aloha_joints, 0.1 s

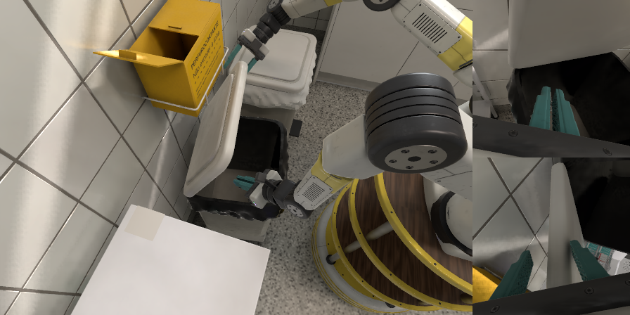R joints 24 62 0 60 58 60 16, 824 -242 902, 45 70 -55, -78 2 -62, 59. L joints 3 51 -8 122 151 45 0, 680 135 802, 74 -27 -62, -35 -94 0, 7. Camera 557 476 1588, 18 -47 -87, -95 -31 -3
[0.051, 0.886, -0.142, 2.133, 2.644, 0.789, 0.004, 0.06, 0.413, 1.082, -0.004, 1.052, 1.016, 1.051, 0.284, 0.53]

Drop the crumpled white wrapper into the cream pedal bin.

[0.026, 1.000, -0.124, 2.046, 2.624, 0.804, -0.015, 0.07, 0.413, 1.082, -0.003, 1.052, 1.017, 1.051, 0.284, 0.53]
